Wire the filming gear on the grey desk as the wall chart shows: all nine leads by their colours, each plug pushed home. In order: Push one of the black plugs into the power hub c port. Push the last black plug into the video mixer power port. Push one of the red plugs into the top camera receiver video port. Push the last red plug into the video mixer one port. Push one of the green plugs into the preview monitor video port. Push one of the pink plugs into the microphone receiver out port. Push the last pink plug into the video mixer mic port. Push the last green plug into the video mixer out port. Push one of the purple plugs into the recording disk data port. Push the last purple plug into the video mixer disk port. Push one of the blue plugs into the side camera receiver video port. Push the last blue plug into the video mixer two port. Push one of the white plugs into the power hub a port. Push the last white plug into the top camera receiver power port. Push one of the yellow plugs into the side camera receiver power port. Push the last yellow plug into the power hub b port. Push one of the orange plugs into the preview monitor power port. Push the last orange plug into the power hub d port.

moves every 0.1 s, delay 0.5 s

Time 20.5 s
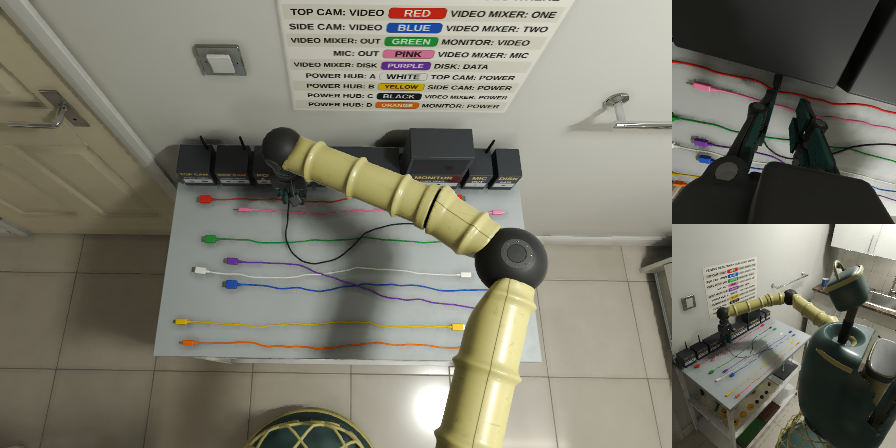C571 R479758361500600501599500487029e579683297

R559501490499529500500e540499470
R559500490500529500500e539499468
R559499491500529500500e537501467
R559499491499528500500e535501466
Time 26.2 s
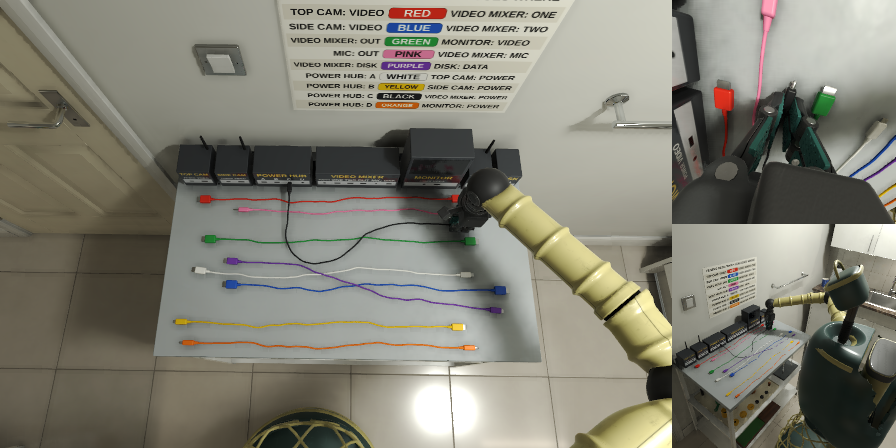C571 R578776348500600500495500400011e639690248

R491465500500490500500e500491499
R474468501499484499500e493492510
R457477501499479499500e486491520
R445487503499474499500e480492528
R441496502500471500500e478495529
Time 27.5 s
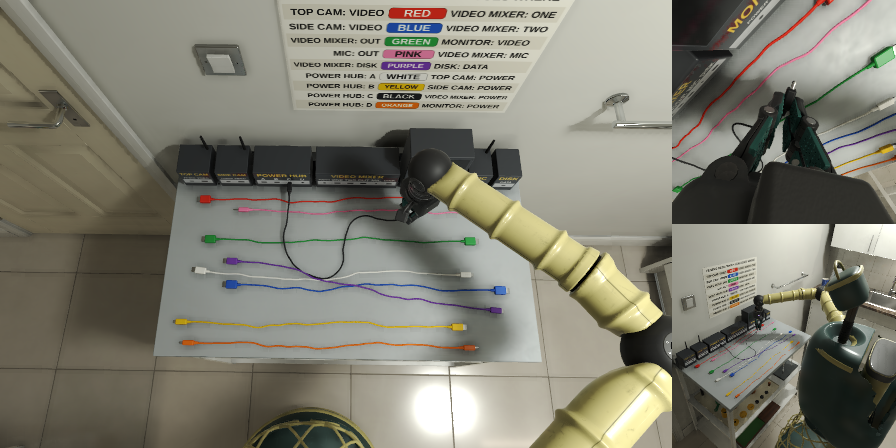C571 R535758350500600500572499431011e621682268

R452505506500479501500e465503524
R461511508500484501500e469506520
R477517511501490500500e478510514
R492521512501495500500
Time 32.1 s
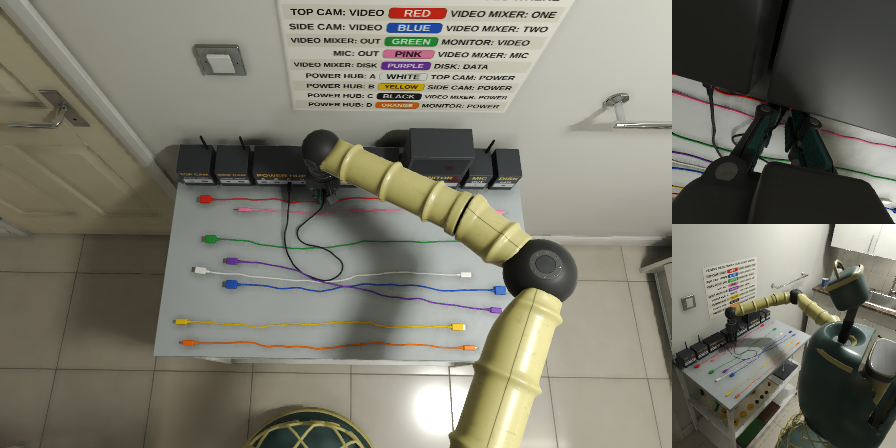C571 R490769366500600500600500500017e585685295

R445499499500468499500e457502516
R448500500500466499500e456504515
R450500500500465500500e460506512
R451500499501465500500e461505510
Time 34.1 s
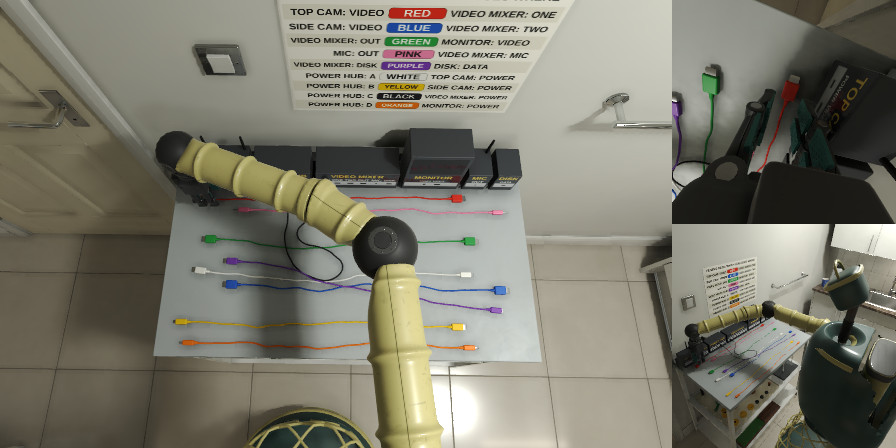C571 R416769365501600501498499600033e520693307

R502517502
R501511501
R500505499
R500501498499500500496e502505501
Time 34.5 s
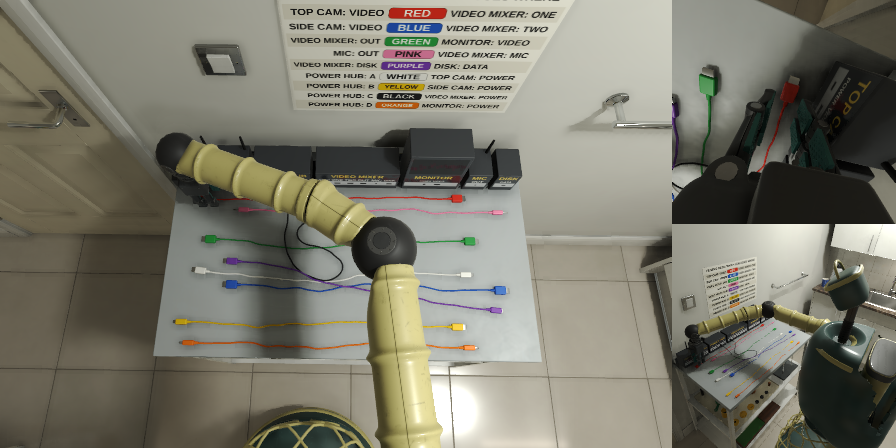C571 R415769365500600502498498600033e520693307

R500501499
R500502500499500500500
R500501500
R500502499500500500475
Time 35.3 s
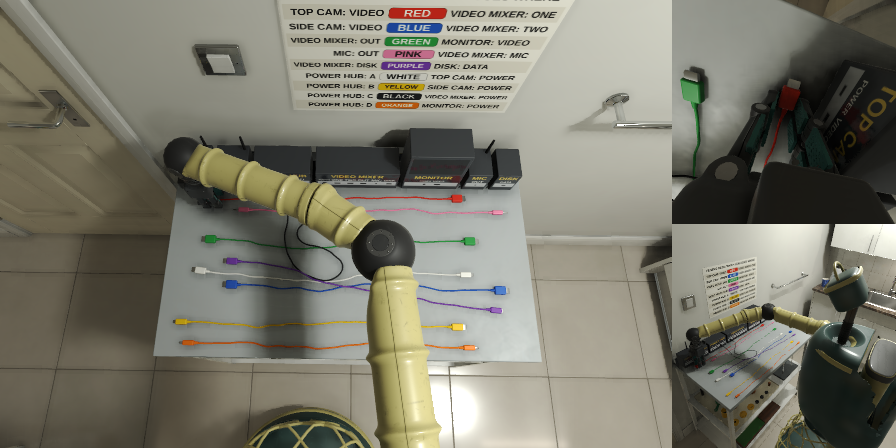C571 R416776365500600500500500600025e520697307

hold
R500493497
R500484495500503500500
R500477494500514500500e505487500
R499475493500527500500e504488500
R499478493499534500500
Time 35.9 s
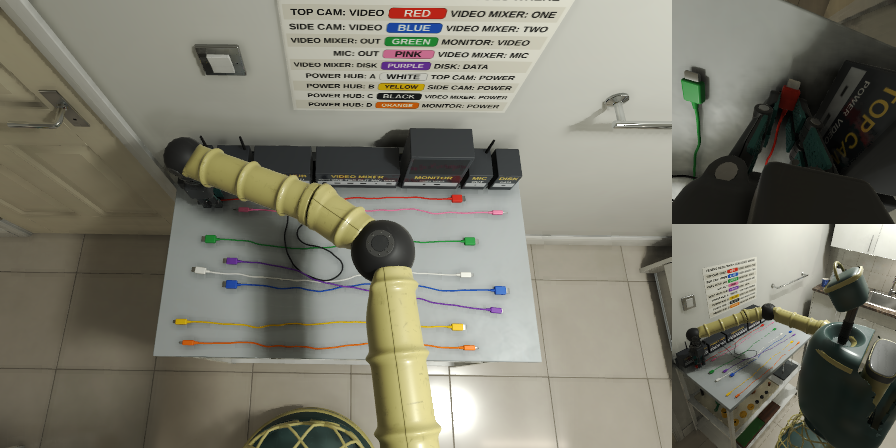C571 R416776365500600500500500600020e520697307

R498482492499536501500
R497483491500537501500e502488500
R497485491500537500500e502490499
R495490489499537500500e499490499
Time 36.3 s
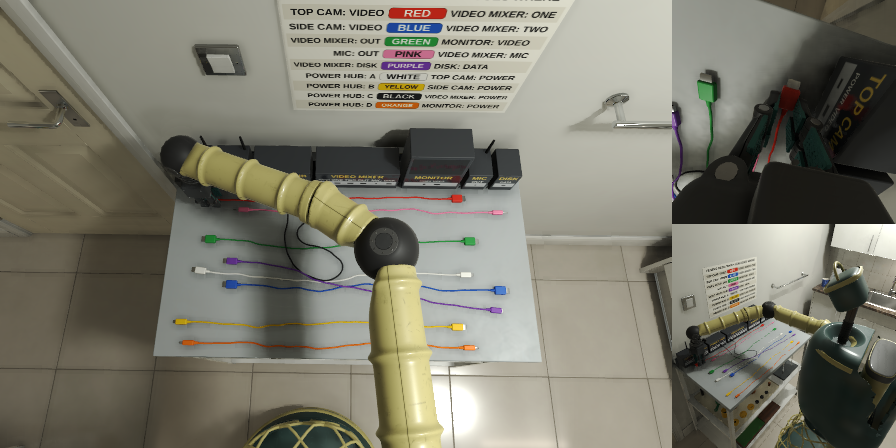C571 R416768363500600501515499599020e522692307

R493493488499537500500e498492499
R492501489500537500500e495498500
R491509492500535500500e495501499
R494517500500531501500e494506500
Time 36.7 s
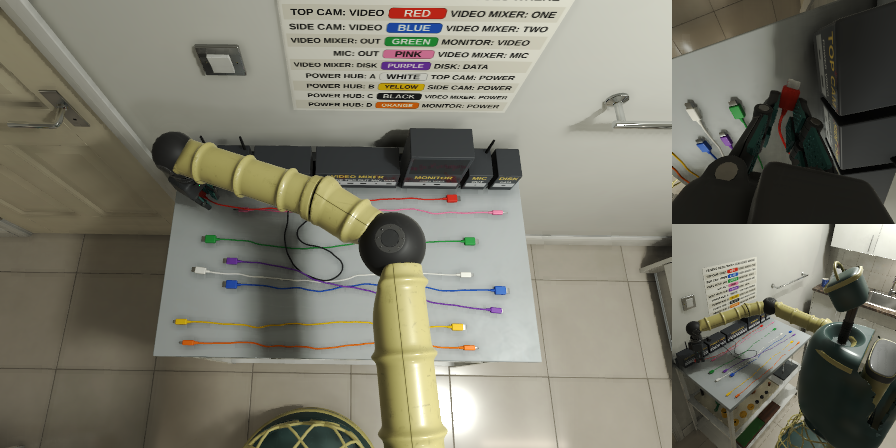C571 R415760359500600501571500571020e523686307

R497520508500525501500e494509500
R500518510500514500500e495511500
R500513510500504500500
R500508507
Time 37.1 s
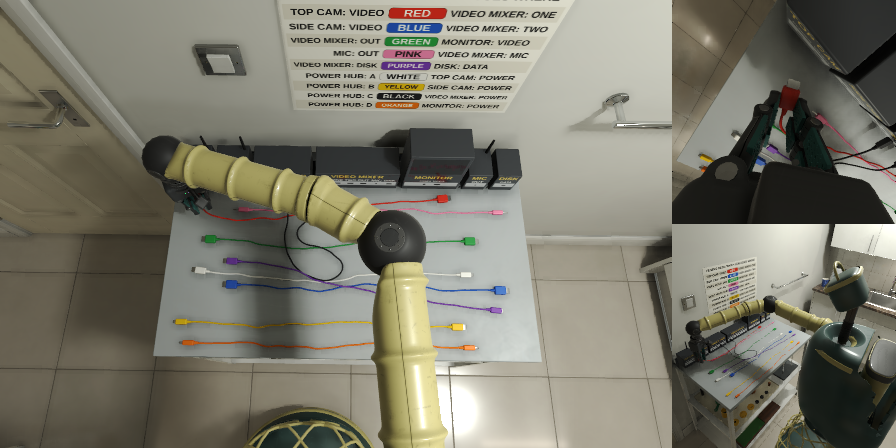C571 R412759355500600500596500528020e521684307

R500505505
R500502504
R500501503
R500500502
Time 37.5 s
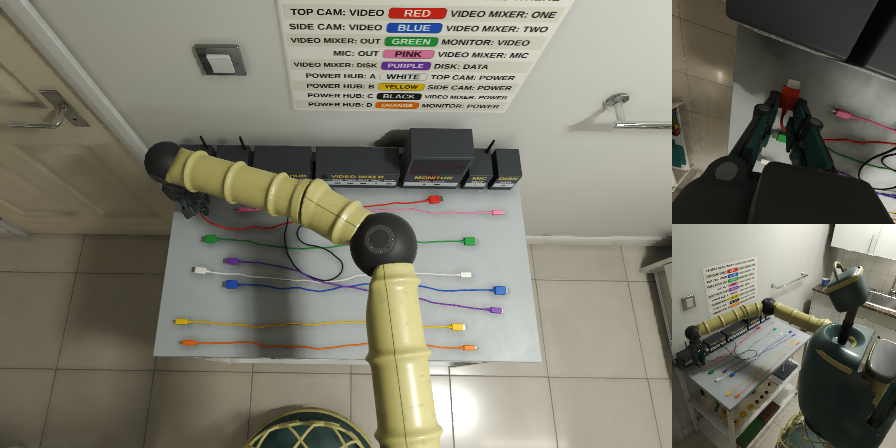C571 R411767358500600500600500499020e518688307

R500499502
hold
hold
hold
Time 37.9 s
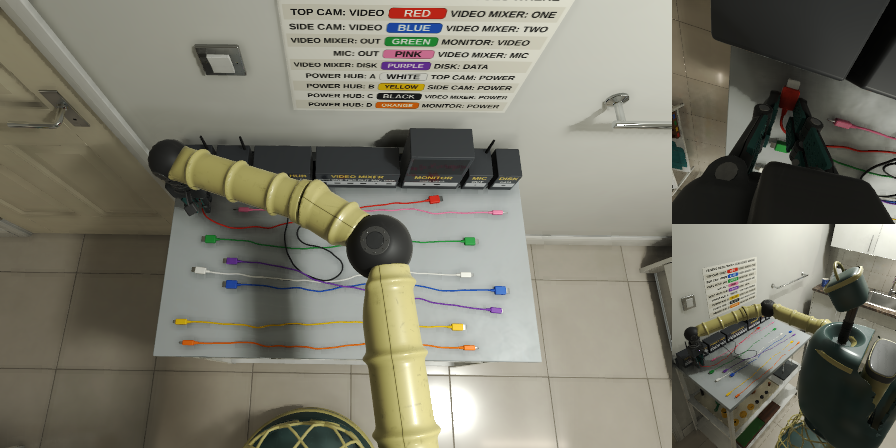C571 R411769360499600500600501499020e517689307

hold
R500500500
R500500504
R499500507
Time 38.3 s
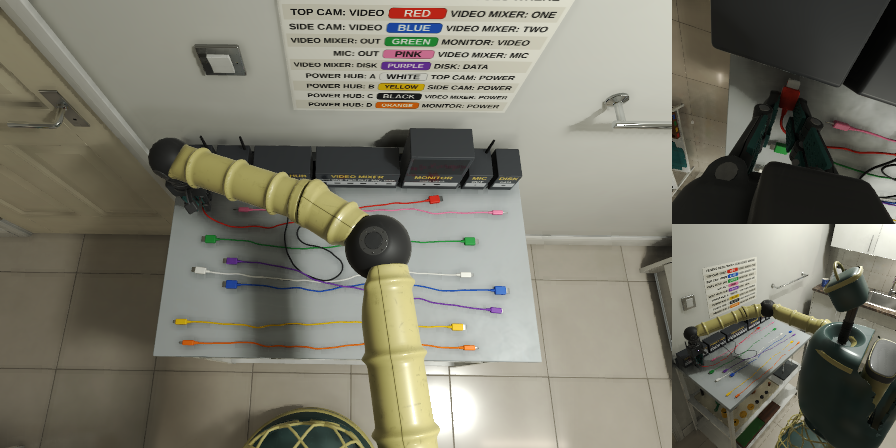C571 R411769361499600500600501499020e517689307

R499500509
R500500511
R500500511
R500500510
R500500509
hold
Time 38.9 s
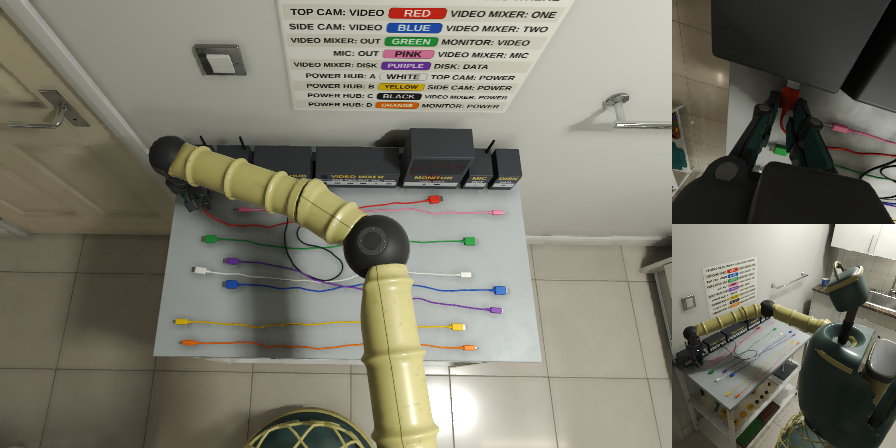C571 R411769364500600500600500499020e515690307

R501500505
R501500505
R501500507
hold
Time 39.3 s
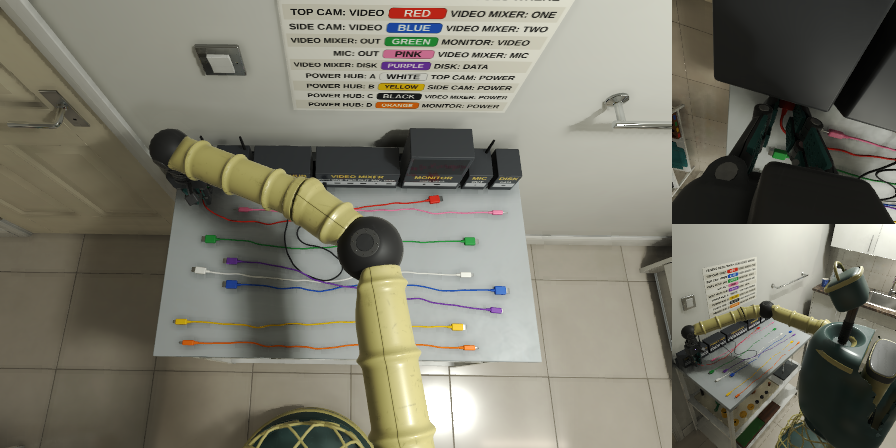C571 R411769366500600499600500499020e513690306

hold
R501500508502500500500
hold
hold
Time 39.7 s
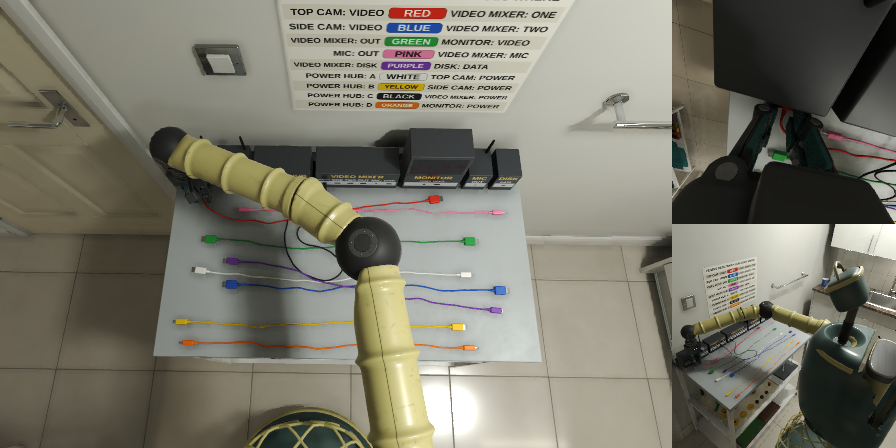C571 R411769367500600499600500499020e512690306

R501500504
R502500501502500500510
R502500501501500500506
hold
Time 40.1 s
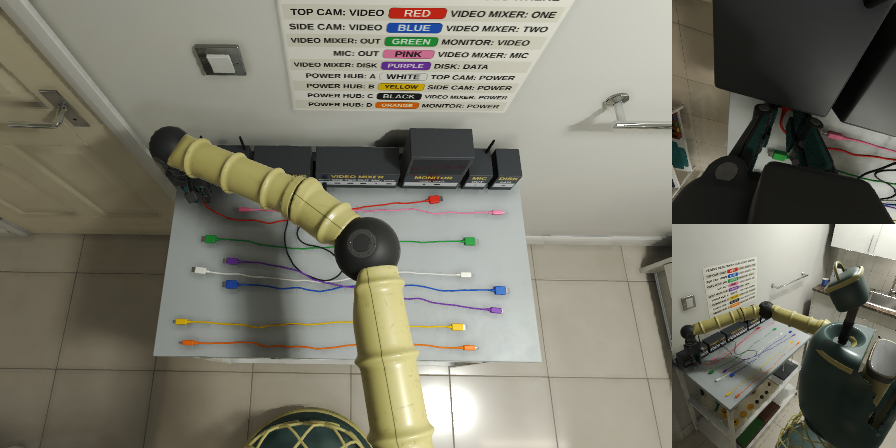C571 R411769367500600499600500499020e512690306

hold
R500498498
R500489495
R503480491501500500507
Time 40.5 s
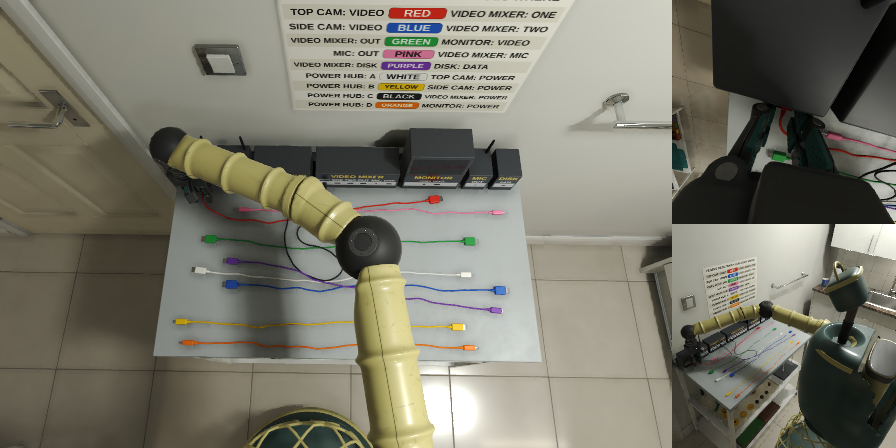C571 R411769367500600500600500499028e513690306

R516475489500503500500e527484500
R532476489500506501500e542485501
R549485495500510501500e553488500
R559494499499513501500e559491497
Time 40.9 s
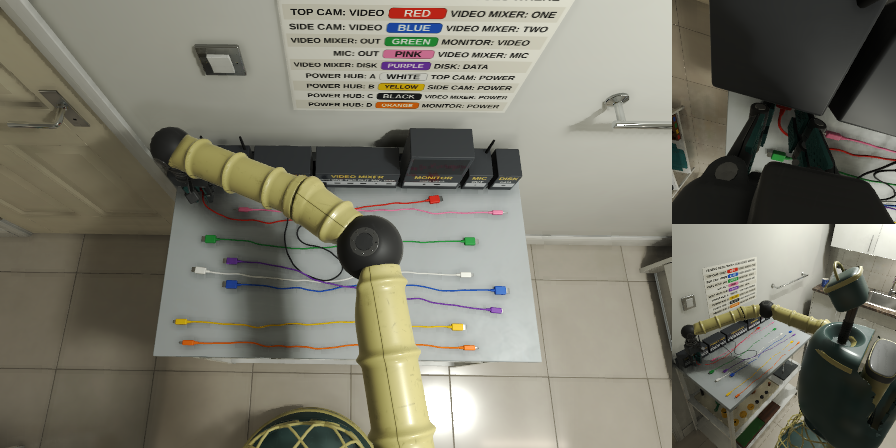C571 R412766366500600500600500499026e514688306

R562499500499514502500e560493495
R563500500499516502500e562495491
R563500499500518502500e559496489
R563500499500519502500e558497486
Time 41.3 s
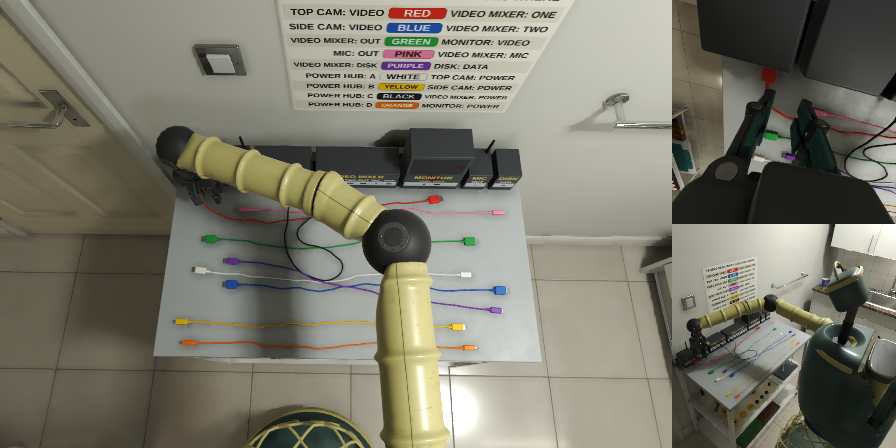C571 R425758362499600501599501490033e530681307

R563500498500520501500e556496483
R563501498500520501500e553496481
R562500497500521502500e553497478
R562500498501521502500e551498476
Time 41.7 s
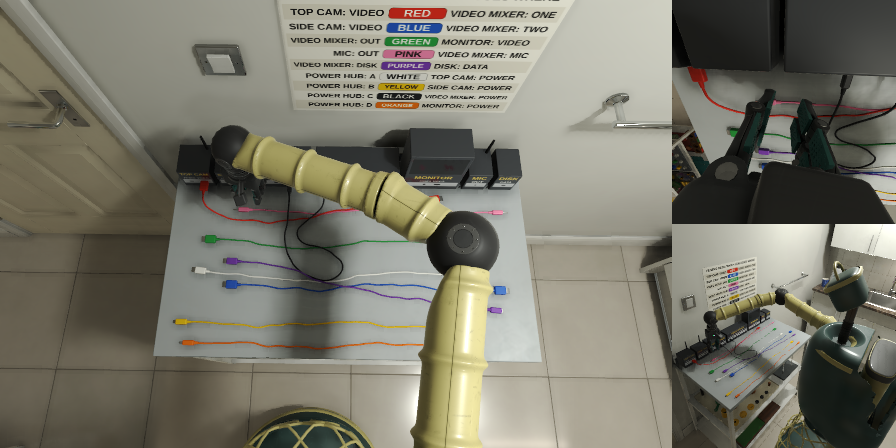C571 R455758362496600503593505463033e557678303

R562500498501521501500e549499474
R562500498500521501500e546500473
R562500499501520501500e543500472
R562500499501520501500e540499471
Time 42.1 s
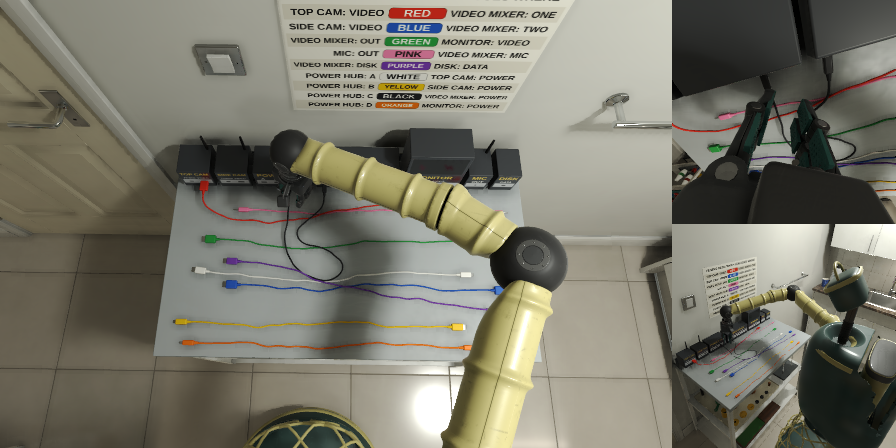C571 R483758361494600505576508436033e582677295

R561499499501519501500e537500471
R561500500501518500500e536503470
R561500500501516500500e533503470
R560500501501515500500e530505471
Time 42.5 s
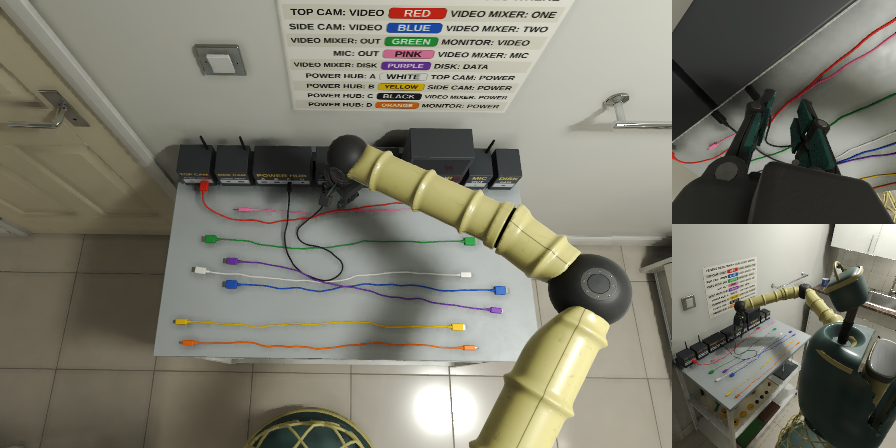C571 R508758361494599508555510417033e603677283

R555502502501513500500e525504474
R548506503501510499500e519506480
R534513504501507499500e512506487
R521520505500504500500e505507495
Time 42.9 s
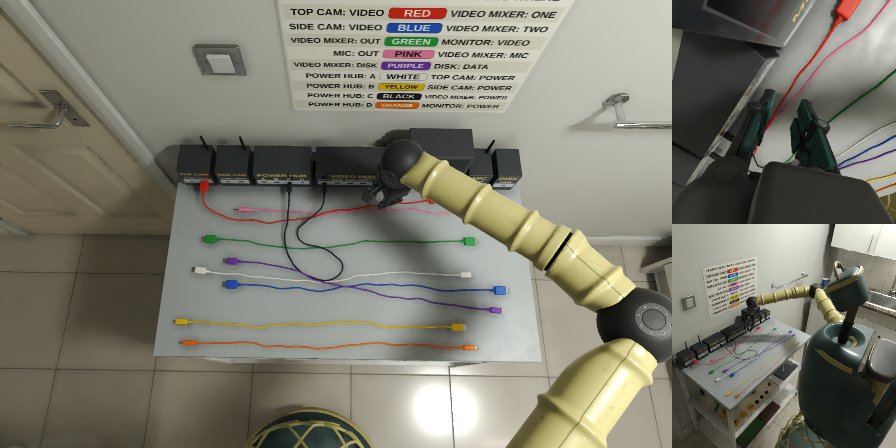C571 R535758361495599512530513405033e620677269

R510520506500502499500e500508501
R502516506
R499508503
hold
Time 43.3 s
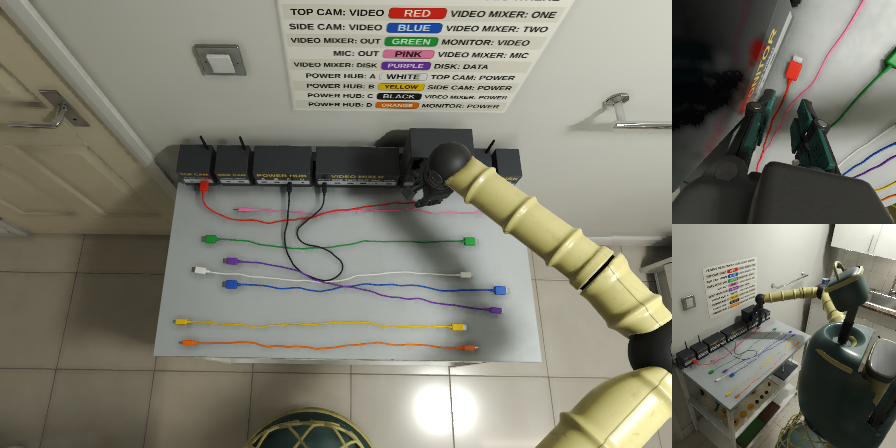C571 R557763363497599514514514402033e628680260

hold
hold
R499500500
hold
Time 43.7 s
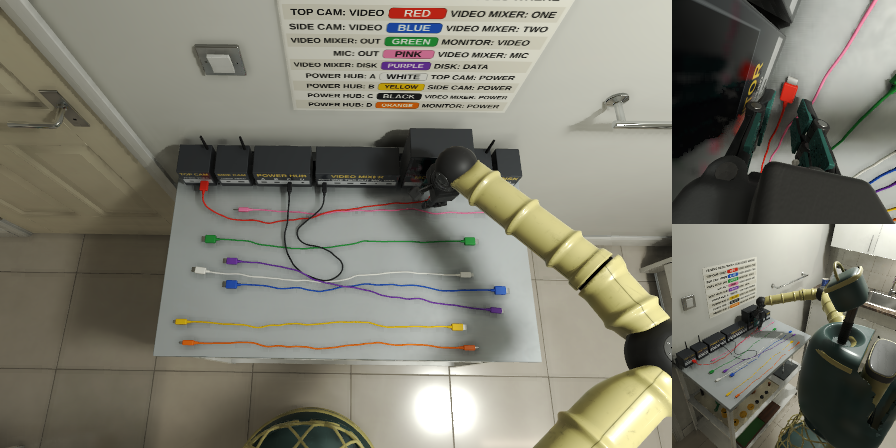C571 R559769365498599514513514402033e628683261

hold
R498500500
hold
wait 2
R497506499499500500496
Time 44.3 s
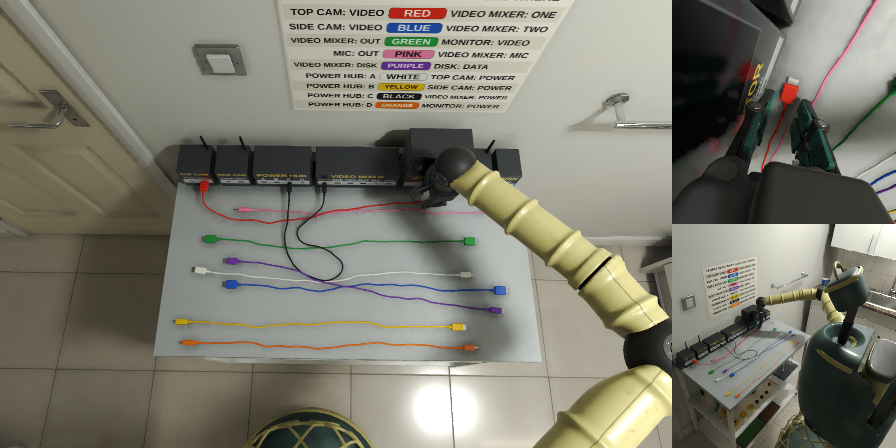C571 R559769365498599514513514402033e628683261

R494513500
R495514500499500500500
R499511499499500500496
R500506497496500500500
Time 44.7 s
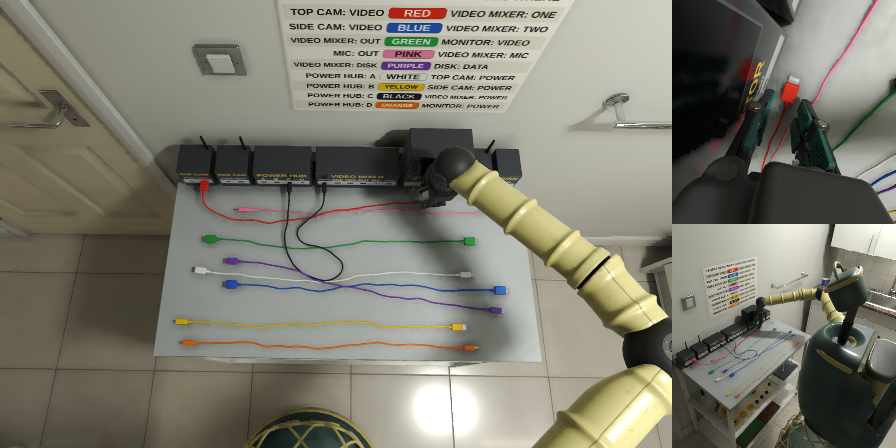C571 R559769365498599514513514402033e627683262

R499502496494500499500
R499503496493500499500
R499504496492499499500
hold
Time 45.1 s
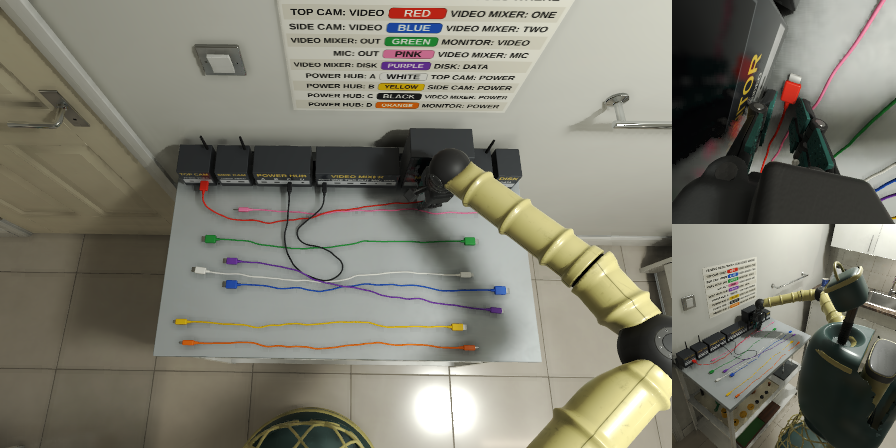C571 R557774365498599512513512402026e626684264

R499503499498500499475e498505503
Re499504502
hold
hold
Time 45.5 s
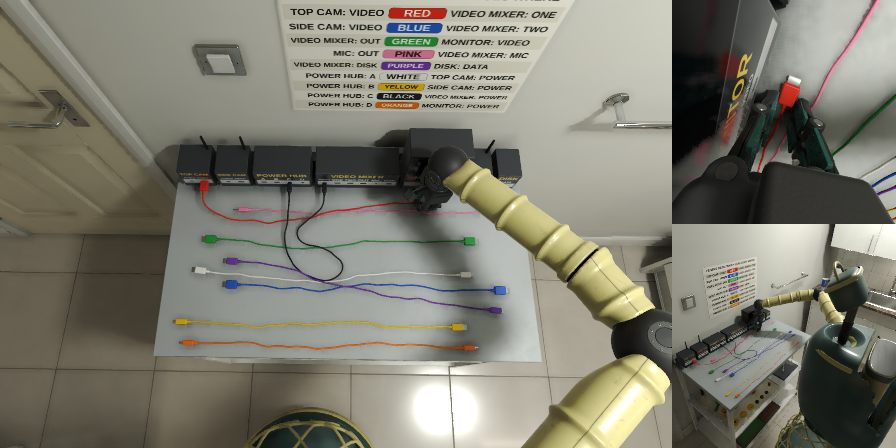C571 R557775363499600503513503401024e623684267

hold
hold
R496494497
R493484494
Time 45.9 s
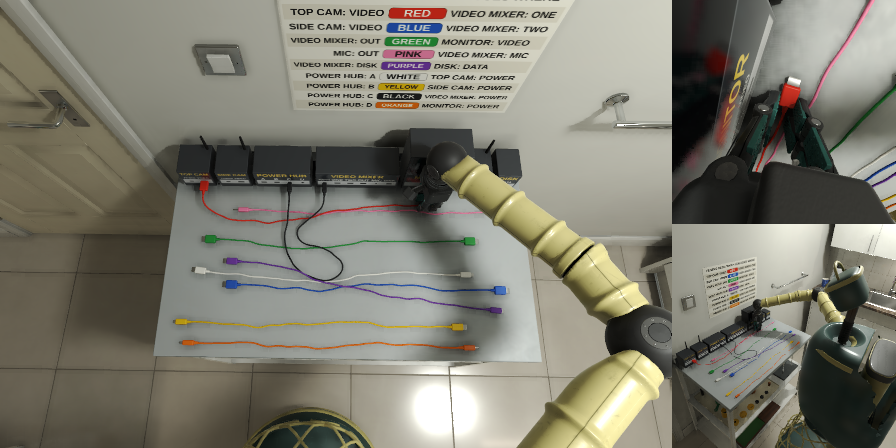C571 R557775363500600500513500401020e622685267

R489471490501497500500
R485463485500493500500e505486492
R476467473499489500500e506489491
R467476462499486500500e506490491
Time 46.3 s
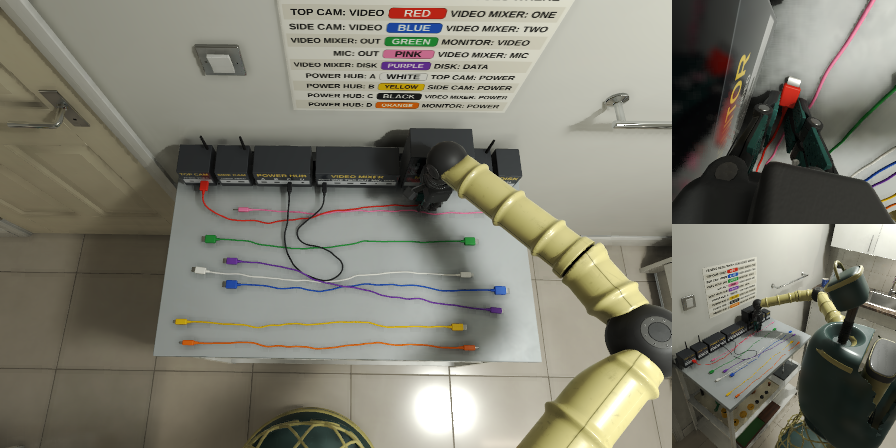C571 R556774362500600500513500401020e623684267

R463486455500483500500e505494493
R461495451499482500500e504497495
R460500449499480500500e501497498
R461501450499479500500e500498500
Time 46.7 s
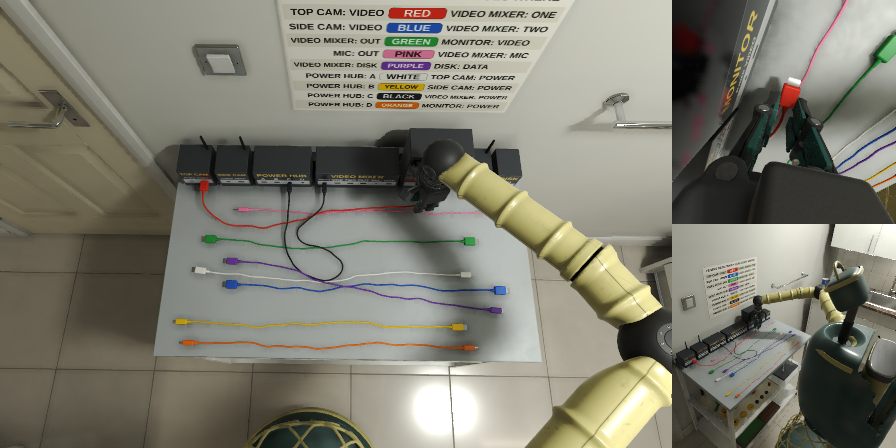C571 R550761355500600501523501403020e625679264

R461500450499478500500e496498504
R459500450499477500500e494497507
R457501452499477500500e488498513
R455501459499477500500e482496519
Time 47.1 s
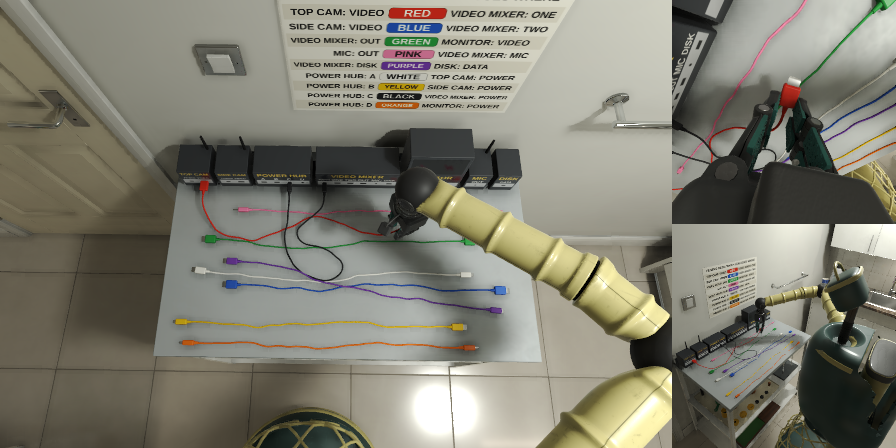C571 R531758331500600501552501415020e626676261

R454500483499477500500e473494527
R457499511499477501500e464497532
R472500539499478500500e470501527
R490501556500480500500e478504519
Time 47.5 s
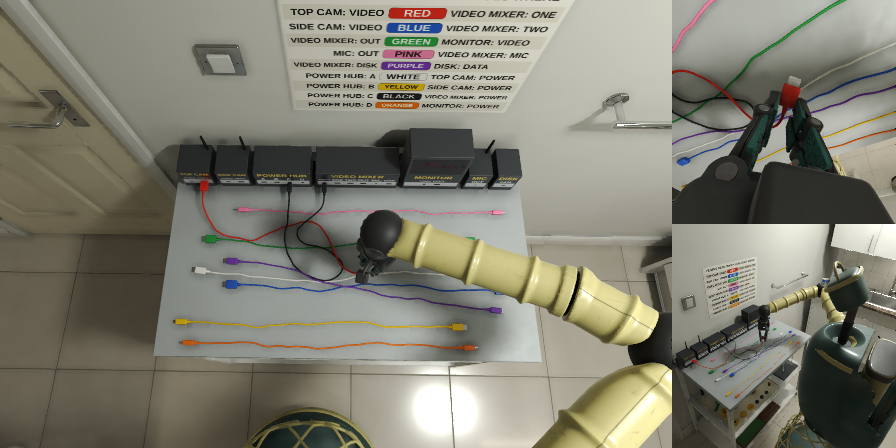C571 R516758312500600501575501434020e623675265

R499500562500481501500e482505515
R502500562501482501500e481506515
R501502558501485500500e481506515
R501507552501489500500e480507515
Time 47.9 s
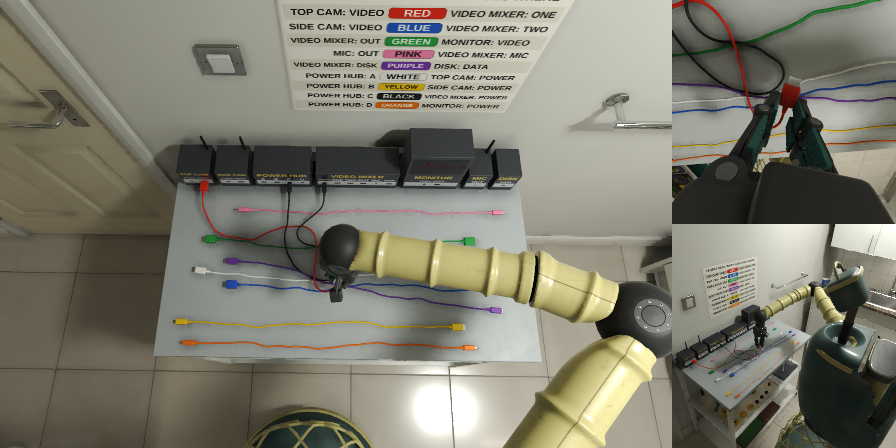C571 R499758315501600500593499464020e610673277

R501514540502492500500e484509512
R501519529502494500500e489513509
R501519518
R501515512
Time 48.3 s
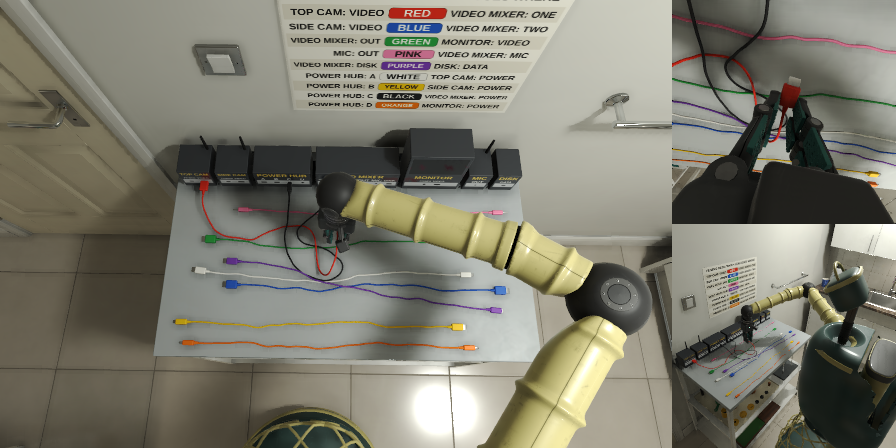C571 R499758342499600499599500490020e601676284

R501510509
R500506506
R500503505
R500501504
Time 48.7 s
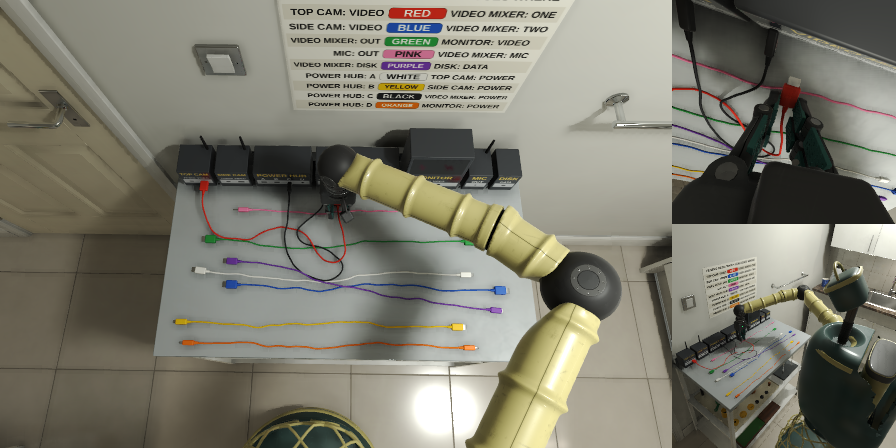C571 R499766356499600500600501499020e595680288

R499500502
R499500501
hold
hold
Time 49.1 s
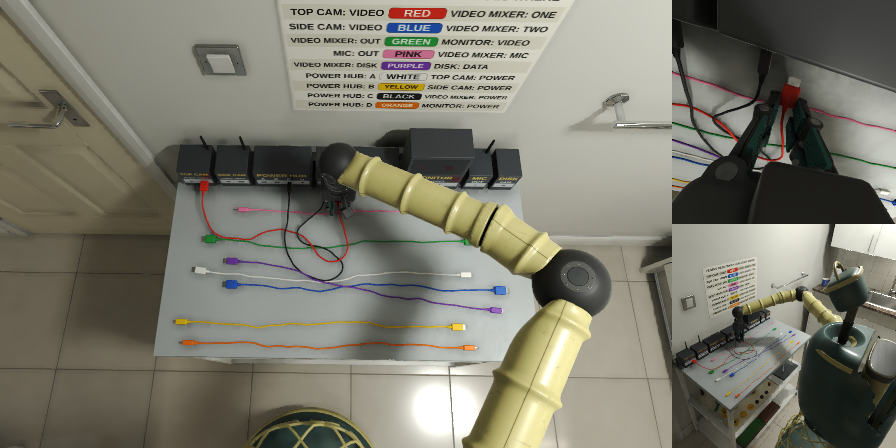C571 R499768359499600500600501499020e594682289

hold
hold
R500499500
hold
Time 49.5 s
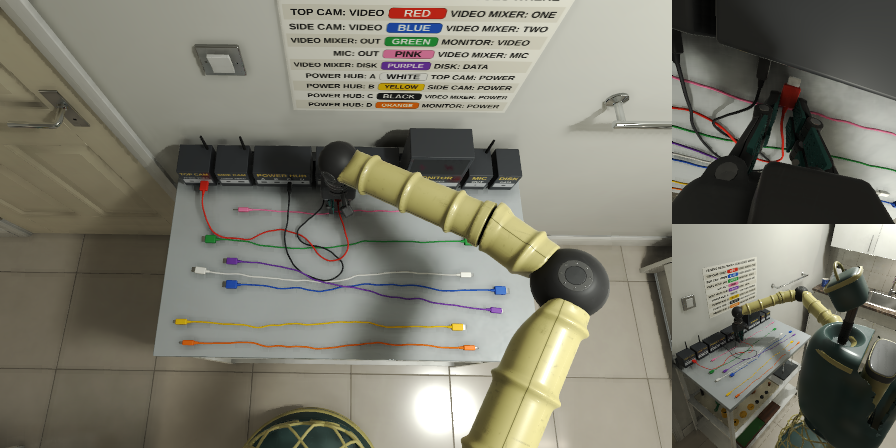C571 R499769359499600500600501499020e593682290

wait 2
R500500501
R499500503
R498500506
R498500508
R499500509
R500500510
R500499510
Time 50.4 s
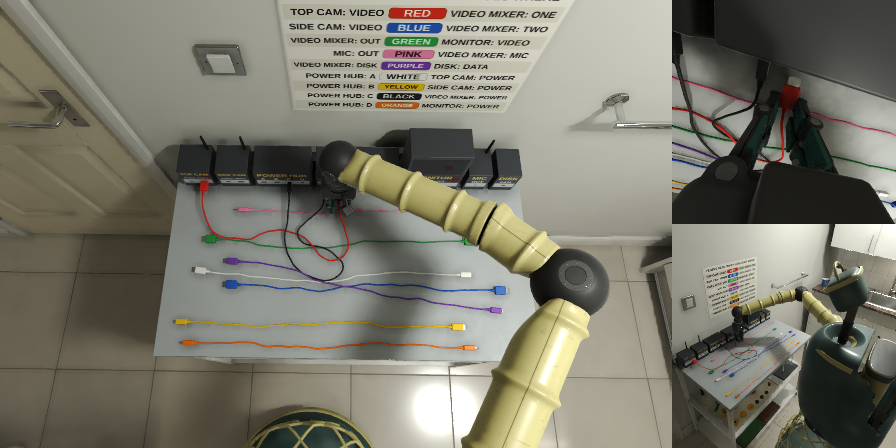C571 R499769360499600500600501498020e593682290

R501499511
R501500509501500499500
hold
R501500505
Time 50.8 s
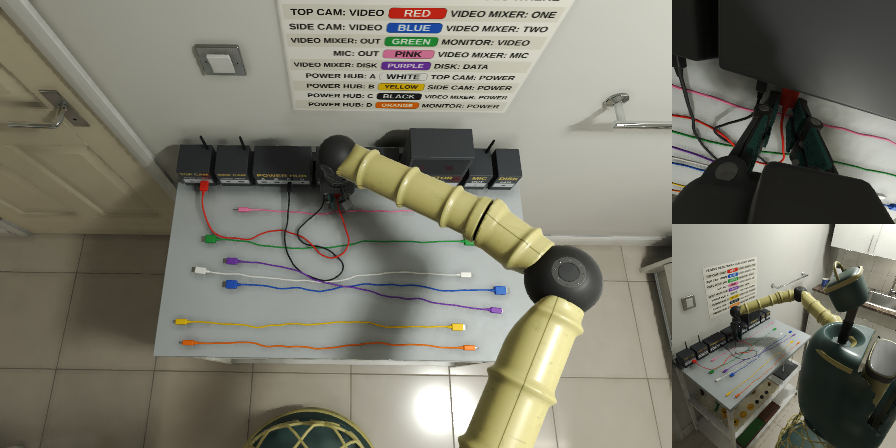C571 R499769364499600500600501499020e591682291

R501500506
hold
R501500507
hold
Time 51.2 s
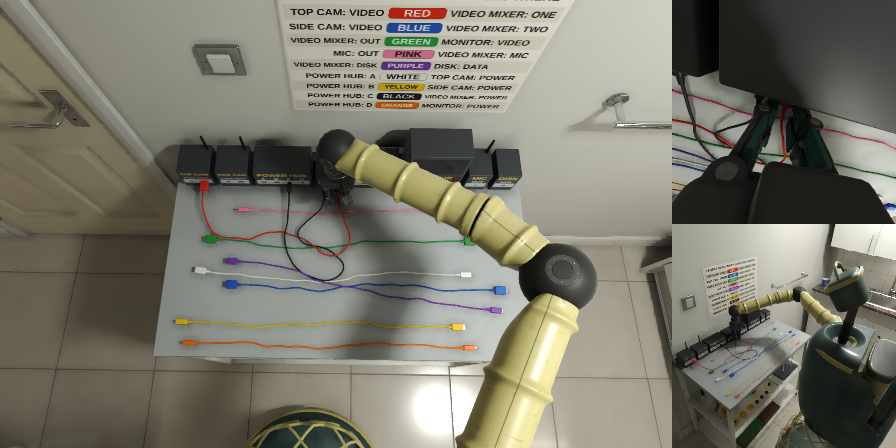C571 R499769365500600499600500499020e589682292

hold
R501500503
R501500500502500500510
R500499500502500500506
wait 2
R500499498
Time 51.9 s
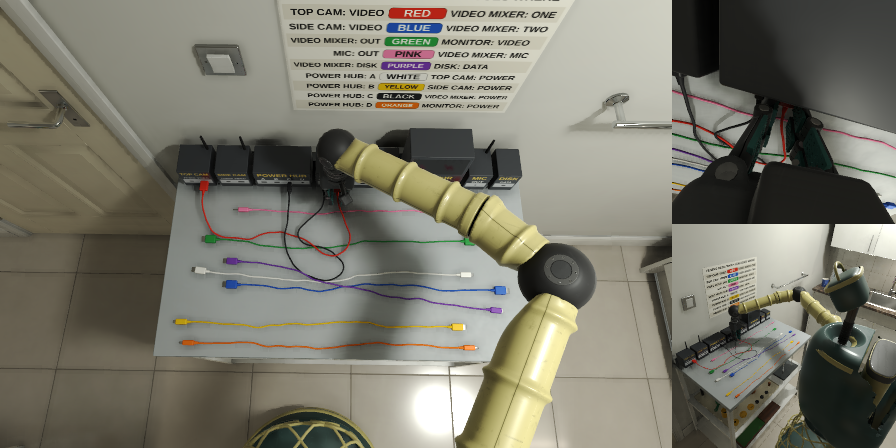C571 R499769365500600499600500499020e589682292

R500491495
R502482491500501500512
R512477485500505500500e518489488
R525477481500511500500e529490481
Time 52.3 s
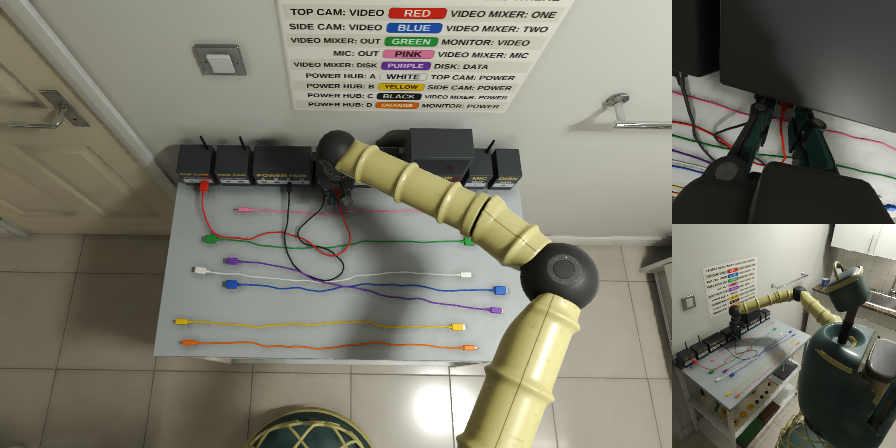C571 R499768365500600500600500499026e589681292

R541485480501519500500e538492474
R552493481502526500500e543496469
R555499482501531500500e542498467
R555500483501534499500e538498467
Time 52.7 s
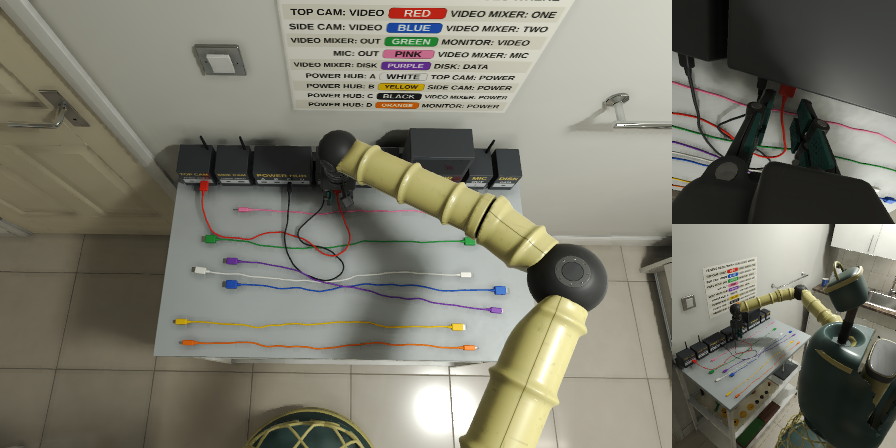C571 R501762362500600501600500496038e594677289

R553499483501535499500e535498467
R552500483501535499500e533501467
R553499484501536498500e530502468
R553501483501536497500e528504468
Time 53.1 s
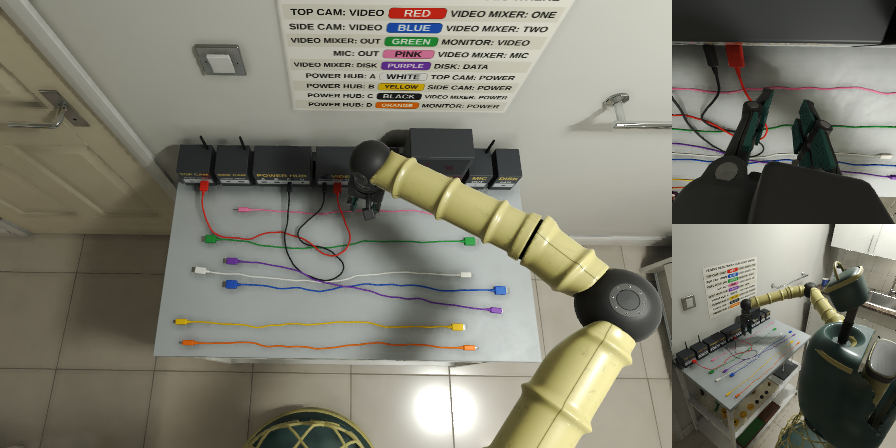C571 R522758353501600503591501460038e611675276

R553500483501534497500e526502467
R553500483500531498500e525503466
R547503484500526498500e521508471
R540508487500520498500
